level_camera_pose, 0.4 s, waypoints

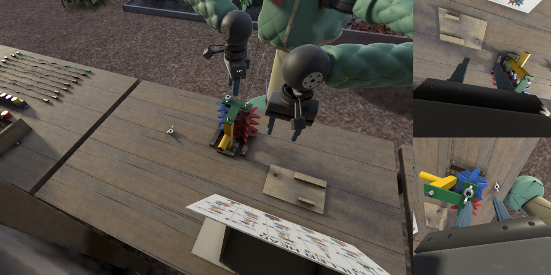R 66 498 609, 0 100 0, -16 0 99, 46. L 183 476 377, 0 100 0, -92 0 39, 56. Camera 698, -5 79 61, 100 6 0
R516624402500600500484500599046 L546619344500600500408500539056

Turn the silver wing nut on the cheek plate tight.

R506625397500600500467500594047 L546619344501600500408501538056
